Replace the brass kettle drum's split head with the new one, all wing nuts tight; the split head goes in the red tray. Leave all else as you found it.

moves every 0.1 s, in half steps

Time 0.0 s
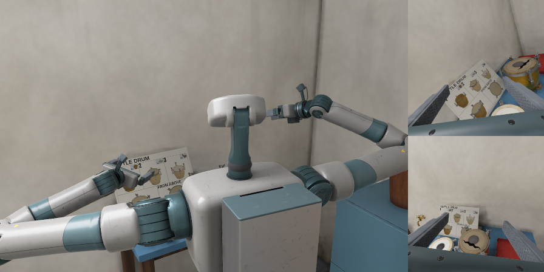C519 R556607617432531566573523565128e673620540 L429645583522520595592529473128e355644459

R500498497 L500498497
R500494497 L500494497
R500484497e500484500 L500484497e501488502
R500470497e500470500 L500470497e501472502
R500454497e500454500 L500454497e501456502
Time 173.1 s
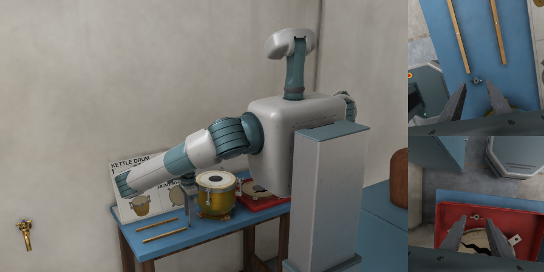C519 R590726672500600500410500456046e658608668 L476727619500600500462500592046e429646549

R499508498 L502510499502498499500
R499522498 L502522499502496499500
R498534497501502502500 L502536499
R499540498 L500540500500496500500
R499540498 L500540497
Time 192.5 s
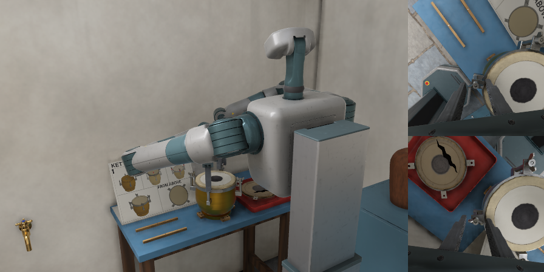C519 R517690679500600500452500412046e597594674 L499690621500600500500500600046e433633569

R502498499500524500481 L502498499500524500481
R502498499500554500500 L500498497500550500500
R502498499500592500500 L500498497500588500500
R503498498500616500500 L502498499500614500500
R503498498500632500500 L502498499500632500500
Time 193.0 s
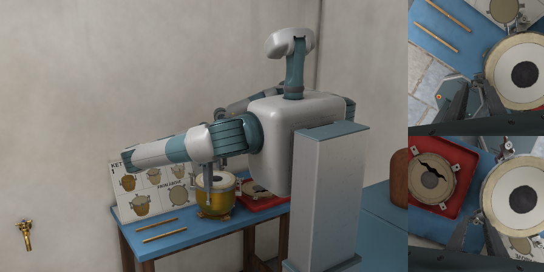C519 R517690680500600500419500441034e597594674 L499690621500600500542500591035e432630569

R503498498500638500500 L500498500500638500500e490460510
R503498498500640500490 L500498500500640500490
R502498496500640500500e492494499 L500498500500640500500
R502498496500640500500 L500498500500640500500
R502498496500640500500 L500498500502640499500
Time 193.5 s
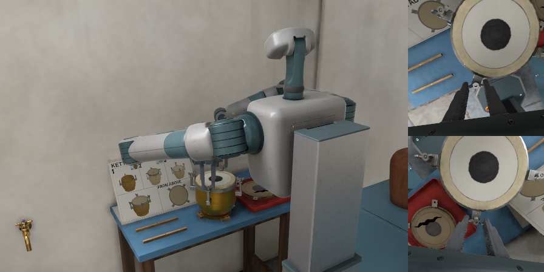C519 R517690680500600500408500540034e597592674 L499690621500600499599500511034e430622571

R502498496500640500500 L501498502502642499500
R502498496500640500500 L501498502502642499500e496466508
R502498496500640500500 L503498500502640499500
R502498496500640500500 L503498500502640499500
R501498494500640500500e493494498 L503498500500640500500
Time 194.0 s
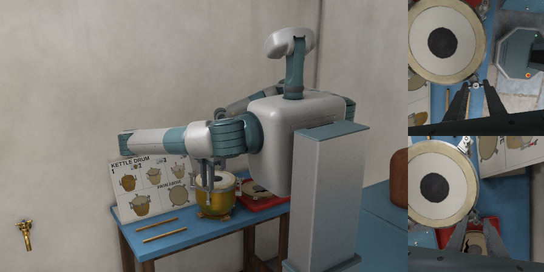C519 R517690679500600500488500599034e597592674 L498690621500600500559500419034e429616573

R501498494500640500500 L503498500500640500500
R501498494500640500500 L503498500500640500500
R501498494500642500500 L503498500499640498500
R499498496500640500500e492496499 L504498499499642498500e501470512
R500498497500640500500 L504498499500640500500
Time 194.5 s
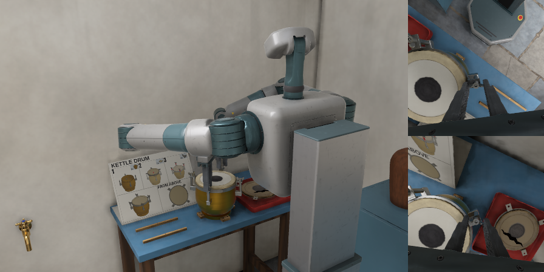C519 R517690679500600500580500560034e596590674 L498690621500600500460500409034e429610574

R500498497500640500500 L504498499500640500500
R500498497500640500500 L504498499500640500500
R500498497500640500500e490494497 L503498498500640500500
R500498497500632500500 L503498498500634500500
R500498497500594500500 L503498498500594500500
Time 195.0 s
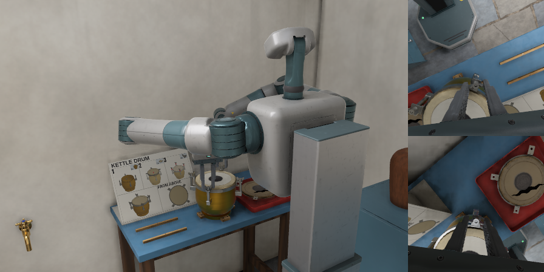C519 R517690679500600499592500462034e595588674 L499690621500600500401500488034e430604576

R500498497500550500500 L503498498500550500500
hold
hold
hold
R502498496500484500512 L500498497500484500512
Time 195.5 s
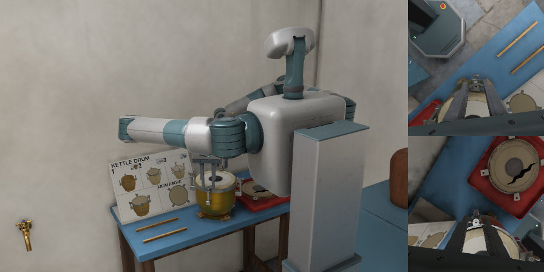C519 R517690679500600500582500442034e595588674 L499690621500600500401500510034e430603577

R502498496500462500500 L500498497500462500500
R502498499500426500500 L500498497500426500500e503510500
R503498500500394500500 L502500499500394500500
R503498500500374500500 L502500499500372500500
R502498499500366500500e497510500 L502500499500364500500e499520496
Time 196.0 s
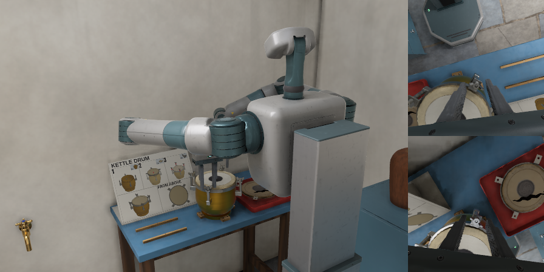C519 R517690679500600499600500495046e595589674 L499690621500600500410500456046e430606576

R502498499500364500500 L502498499500362500500
R500498497500362500500 L500498497500362500500
R502498499500362500500 L500498497500360500500
R502498499498362501500 L502498499500360500500
R502498499498362501500e500508500 L502498499500362500500e502520496
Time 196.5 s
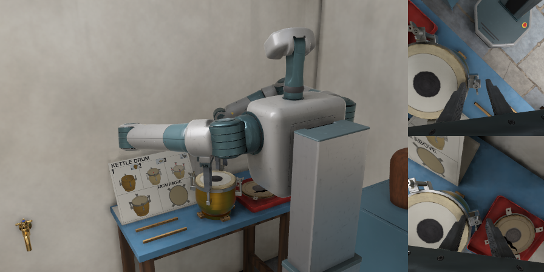C519 R517690679501600500556500583046e596591674 L499690621500600499493499400046e429611574

R502498499500362500500 L502498499500362500500e502528493
R502498499501362502500 L502498499501362502500
R502498499501362502500 L503500498501362502500
R502498499500364500500 L503500498500362500500
R502498499500364500500 L502498499500362500500
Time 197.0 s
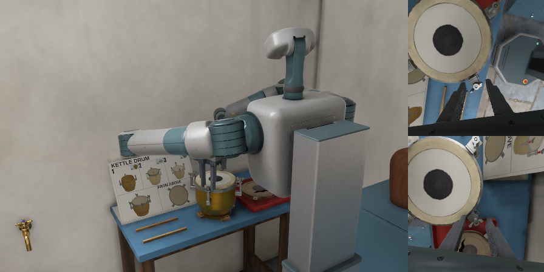C519 R517690679500600500458500591046e596592674 L499690621501600500582499442046e430618573

R502498499500364500500 L500498497500362500500
R502500499500362500500e497506500 L502498499501362502500
R502498499500362500500 L502500499501362502500
R502498499500362500500 L502500499500360500500e506526495
R502498499500362500500 L502498499500360500500
